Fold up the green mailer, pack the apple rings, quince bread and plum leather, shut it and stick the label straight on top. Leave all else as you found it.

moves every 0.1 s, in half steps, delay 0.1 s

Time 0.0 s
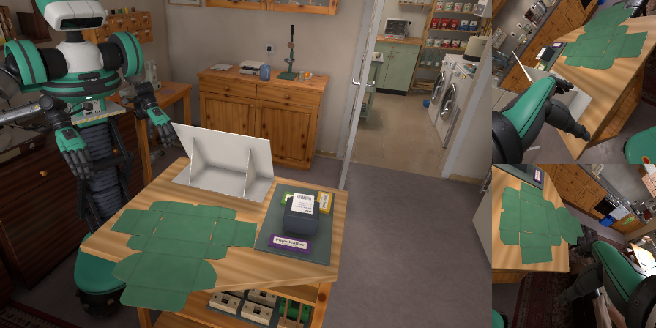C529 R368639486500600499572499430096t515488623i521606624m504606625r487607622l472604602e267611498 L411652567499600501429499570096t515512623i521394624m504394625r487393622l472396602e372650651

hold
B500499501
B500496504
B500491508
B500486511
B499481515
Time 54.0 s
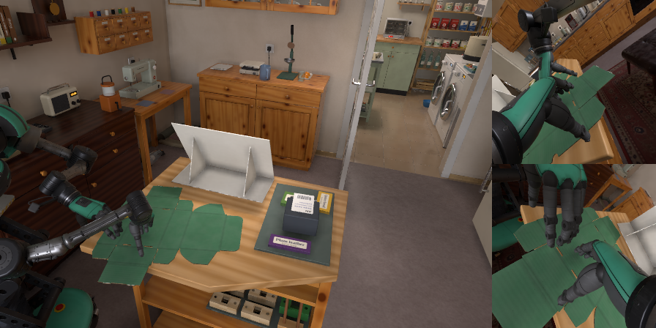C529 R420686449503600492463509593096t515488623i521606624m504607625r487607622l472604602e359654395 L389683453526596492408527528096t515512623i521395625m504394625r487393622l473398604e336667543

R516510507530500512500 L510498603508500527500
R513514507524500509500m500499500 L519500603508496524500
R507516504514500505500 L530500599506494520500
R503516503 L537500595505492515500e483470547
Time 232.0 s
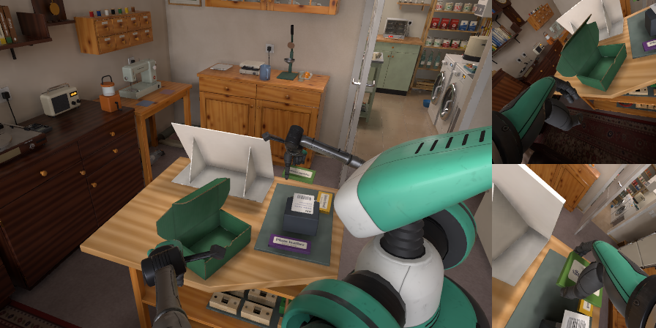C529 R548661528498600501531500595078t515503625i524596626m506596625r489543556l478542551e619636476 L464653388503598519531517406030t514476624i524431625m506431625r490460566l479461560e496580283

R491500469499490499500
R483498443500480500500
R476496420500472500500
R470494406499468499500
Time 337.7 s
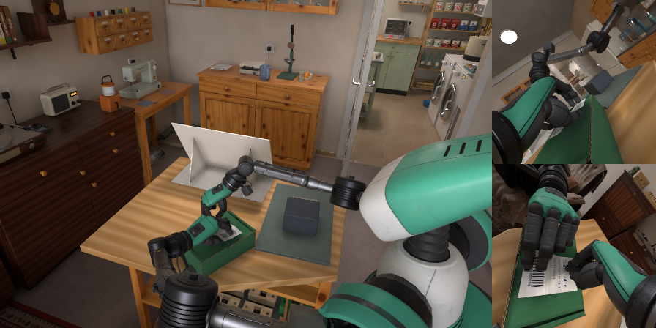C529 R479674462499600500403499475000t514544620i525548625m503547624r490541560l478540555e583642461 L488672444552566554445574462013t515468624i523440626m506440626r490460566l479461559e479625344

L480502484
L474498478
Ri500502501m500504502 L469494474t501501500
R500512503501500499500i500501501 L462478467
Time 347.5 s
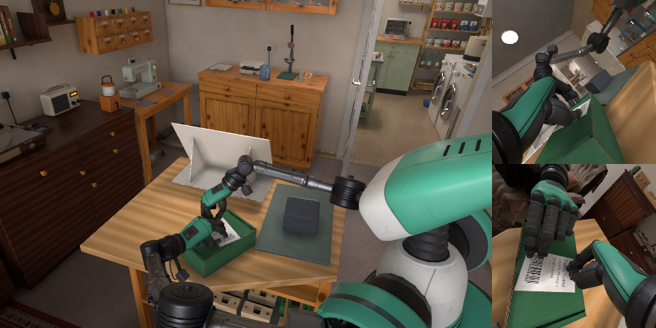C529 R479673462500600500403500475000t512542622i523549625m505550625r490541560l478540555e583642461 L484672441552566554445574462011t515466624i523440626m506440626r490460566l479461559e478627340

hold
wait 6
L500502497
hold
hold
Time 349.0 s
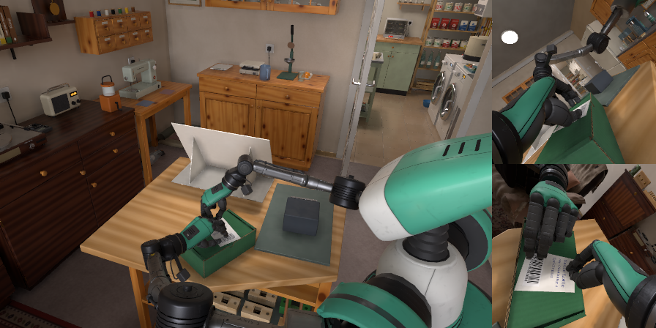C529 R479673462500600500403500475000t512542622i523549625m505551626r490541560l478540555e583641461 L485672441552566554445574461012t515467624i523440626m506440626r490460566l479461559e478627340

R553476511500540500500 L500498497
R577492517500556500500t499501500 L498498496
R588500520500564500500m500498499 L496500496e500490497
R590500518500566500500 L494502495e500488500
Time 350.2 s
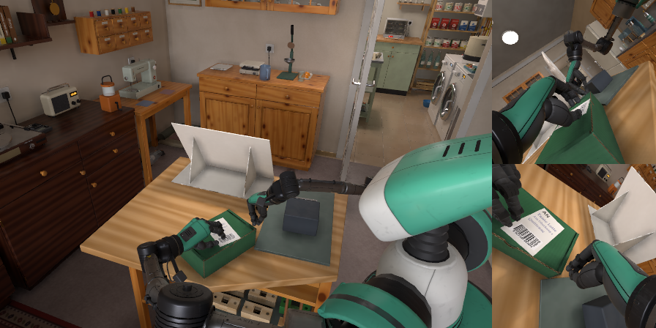C529 R515678465500600500431500572000t512542622i523549625m504551626r490541560l478540555e612648471 L483672439552566554445574462012t515467624i523440626m506440626r490460566l479461559e478626340

R493516490500500500500
R494506495
R497502497
Rm500498499 L500504500
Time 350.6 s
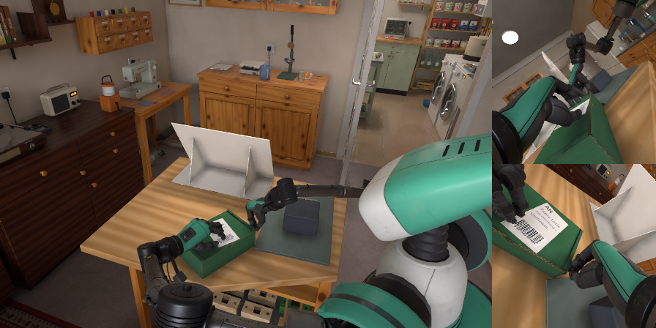C529 R513680464500600500431500572000t512542622i523548625m504551626r490541560l478540555e611649471 L483672439552566554445574462012t515467624i523440626m506440626r490460566l479461559e478626340

hold
hold
R500502500 L497500497
L496500496
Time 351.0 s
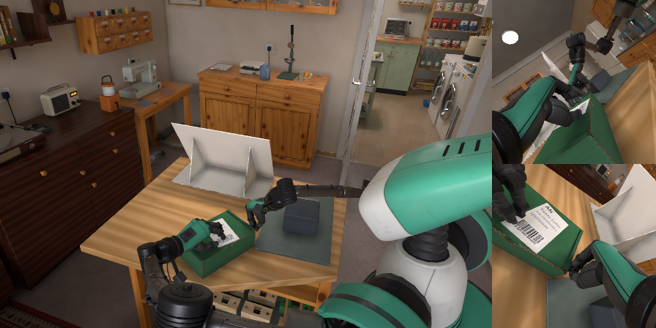C529 R513680464500600500431500572000t512542622i523548625m504550626r490541560l478540555e611649471 L483672439552566554445574462012t515467624i523440626m506440626r490460566l479461559e478627340

L496502496
hold
L500504500
L503504503
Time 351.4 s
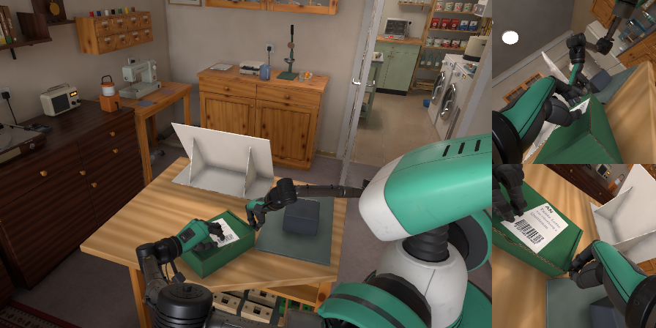C529 R513680464500600500431500572000t512542622i523548625m504550626r490541560l478540555e611649471 L482672438552566554445574462012t515467624i523440626m506440626r490460566l479461559e478627339

L504504504
Rm501498499 L506502505
L509502505
L510502507t500499500
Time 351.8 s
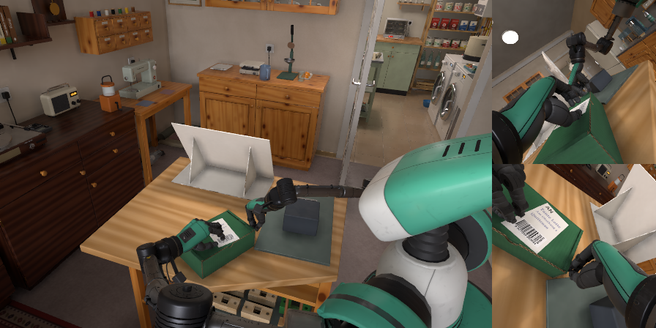C529 R513680464500600500431500572000t512542622i523548625m505550626r490541560l478540555e611649471 L483672439552566554445574461012t515468624i523440626m506440626r490460566l479461559e478627340

L509504508
L509504508
L510506510t500497500
L513506509t500496500
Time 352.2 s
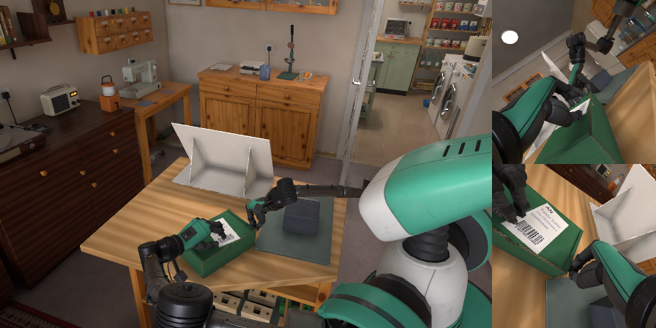C529 R513680464500600500431500572000t512541622i523548625m505550626r490541560l478540555e612649471 L483672439551567554445574461014t515469625i523440626m506440626r490460566l479461559e478626340

L514506511
L514508511t500495499
Lt500493499
Lt500492498
hold
Lt500491498
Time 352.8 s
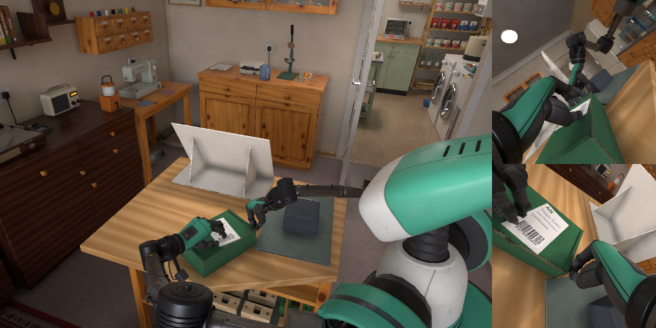C529 R514680465500600500431500573000t512541622i523548625m505550626r490541560l478540555e612649471 L484672440551567554445573461014t515470625i523440626m506440626r490460566l479461559e478626340

Lt500491498
hold
Lt500490497
hold
Lt500489497
L513504509t500489497
hold
Rm499498499 L514502508t500488497
L514502508
hold
Lt501486497
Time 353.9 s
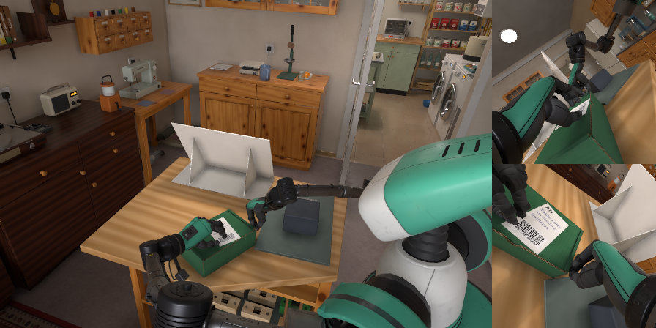C529 R514680465500600500431500573000t512541622i523548625m504550626r490541560l478540555e612649471 L484672440551567554445573461014t514470625i523440626m506440626r490460566l479461559e478626340

Lt501486496
Lt501485496
hold
Rm501498499 L513502509t501485496
L513500509t501484495
hold
L513498507t502483495
hold
Lt502482495
Lt502482494
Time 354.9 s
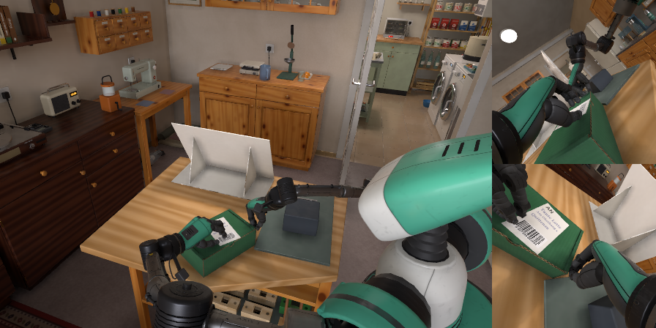C529 R514680465500600500431500573000t512541622i523547625m505550626r490541560l478540555e612649471 L484672440551567554445573460014t514469625i523440626m506440626r490460566l479461559e478626340

hold
Lt503482494
L514498508
L514498508
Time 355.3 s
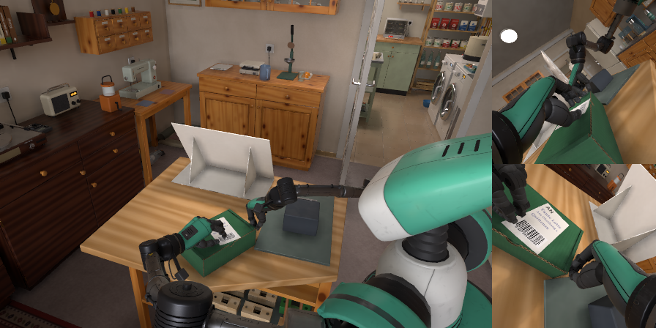C529 R514680465500600500431500573000t512541622i523547625m505550626r490541560l478540555e612649471 L483671440551567554445573460012t514467624i523440626m506440626r490460566l479461559e478626340

Lt503484495
L514504508t502490497
Lt499508504
Lt498514505
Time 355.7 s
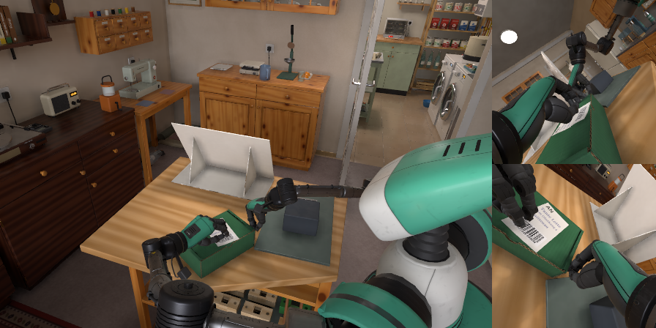C529 R513680464500600500431500572000t512541622i523548625m505550626r490541560l478540555e611649471 L486671441552567554445574461000t517451619i523440626m506440626r490460566l479461559e478626341

Lt499514504
hold
Lt500505501i500499500m500498500
R500498500 L499500499t500503500i500498500
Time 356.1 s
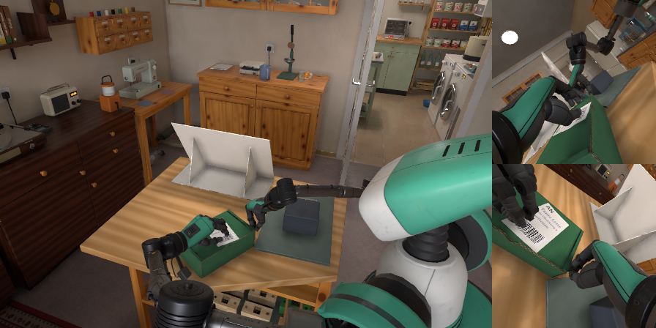C529 R513680464500600500431500572000t512541622i523548625m505550626r490541560l478540555e611649471 L485671441552566554445574462010t515466624i523440626m506440626r490460566l479461559e478626340

R501492499500502500500 L499498499m500498500
R501480499499504501500 L499494499
R499470499496504504500 L499492499i500499500
R494460500490502510500 L496492496
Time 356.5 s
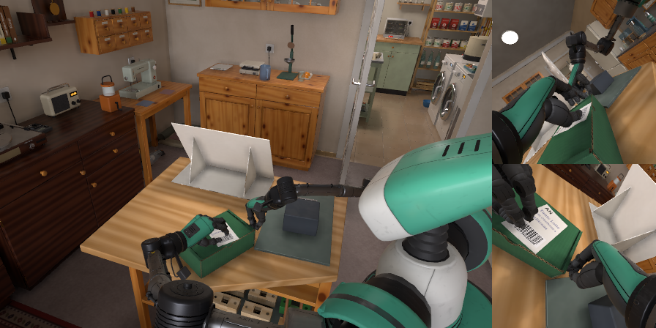C529 R513677464499600499432500573000t512541622i523548625m505550626r490541560l478540555e611648471 L485670441552566554445574461015t515468624i523438626m506438626r490460566l479461559e478625340

R489458500485502516500t499501499 L490494493
R476470497484500518500 L487498491
R464488488485500516500 L485502486
R458504483488500513500 L487508488
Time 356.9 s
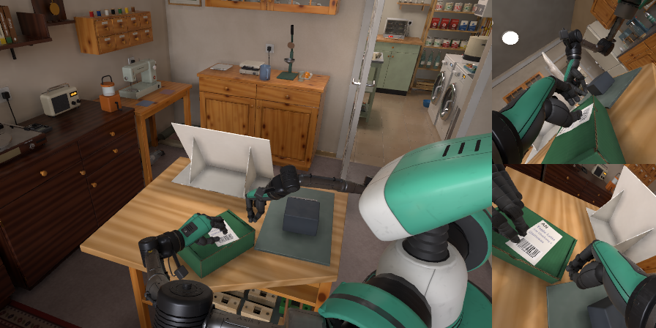C529 R510670463490599491433500574000t512541622i523548625m505550626r490541560l478540555e611647471 L484668440552566554445574462015t515468624i523438626m506438626r490460566l479461559e477625339

R464510483489500512500 L488510489
R478516491 L493512493
R493518496 L497512497
R500518500 L500510500
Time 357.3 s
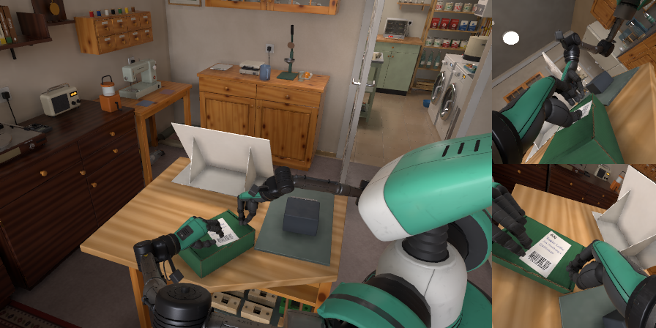C529 R503671460483597484432501574000t512541622i523548625m505550626r490541560l478540555e608650470 L481670438552566554445574462015t515468624i523438626m506438626r490460566l479461559e477626338

R501512499 L501508501
hold
R500504500
hold
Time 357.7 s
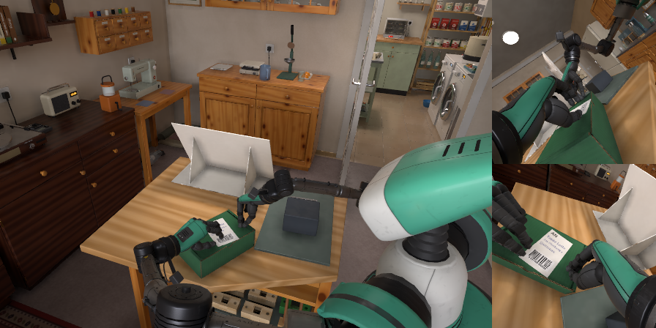C529 R503673460483597484432500574000t512541622i523548625m505550626r490541560l478540555e609651469 L481671438552566554445574462015t515468624i523438626m506438626r490460566l479461559e477627339

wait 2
R501506499
R501510499
hold
R503510500
R503512500m499499500
hold
L500502500
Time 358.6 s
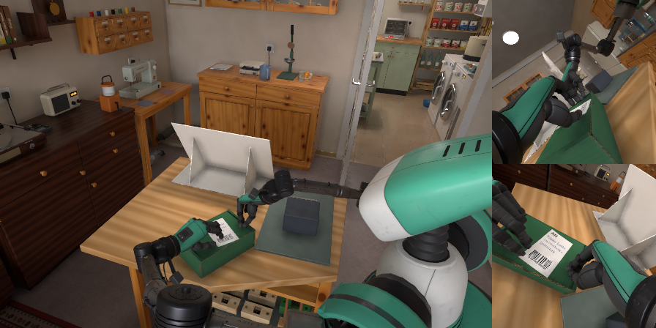C529 R503674460482597484432500574000t512541622i523548625m505550625r490541560l478540555e609651469 L481671438552566554445574462015t515468624i523438626m506438626r490460566l479461559e477627339

R503512500
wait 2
L500504500
hold
L503506500
L506506500
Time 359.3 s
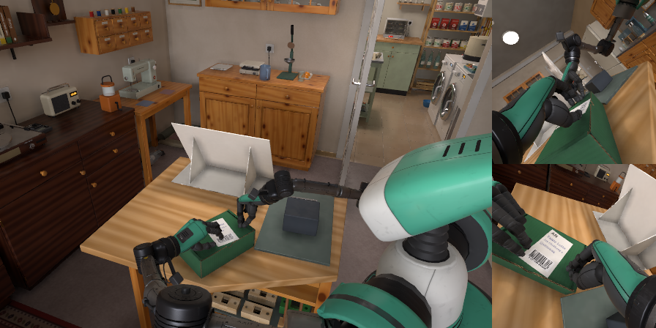C529 R503674460482597484432500574000t512541622i523548625m504549625r490541560l478540555e609651469 L481671437552566554445574462015t515468624i523438626m506438626r490460566l479461559e477627339

Rm500500501 L509506503
L506504505
L507502507
Rt500501499 L507502507
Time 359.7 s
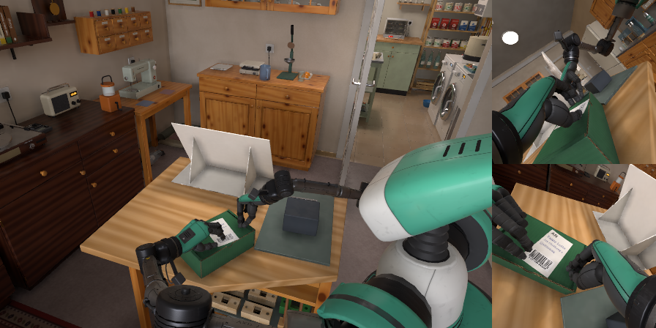C529 R503674460482597484432500574000t512541622i523548625m504549625r490541560l478540555e609651469 L482672438552566554445574462015t515468624i523438626m506438626r490460566l479461559e477627339

hold
L504502504t500499500
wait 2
Lt500497500
Rt499501500
hold
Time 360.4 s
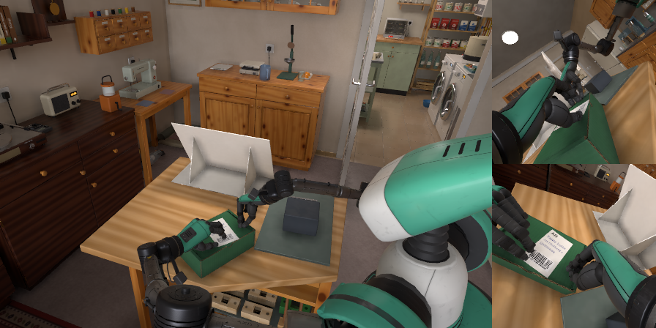C529 R503674460482597484432500574000t512540622i523548625m504549625r490541560l478540555e609651469 L483672438552566554445574461017t515470625i523438626m506438626r490460566l479461559e477627339

L502502504t500497499
L502500504t500496499
L504496504
L504494504
L504494504
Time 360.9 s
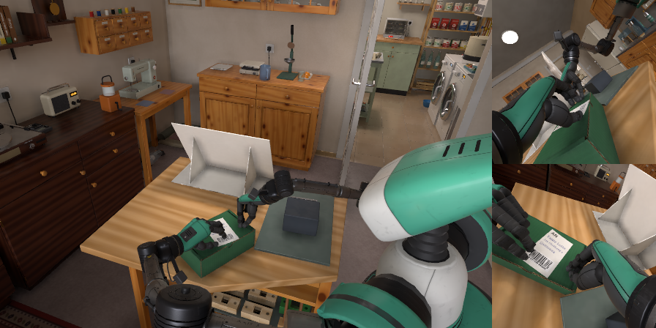C529 R503674460482597484432500574000t512540622i523548625m504549625r490541560l478540555e609651469 L483671439552566554445574461018t515471625i523438626m506438626r490460566l479461559e477626339

R501514499 L504496504t500494499
L504496504t500494498
L503496506t500493498
L503498506
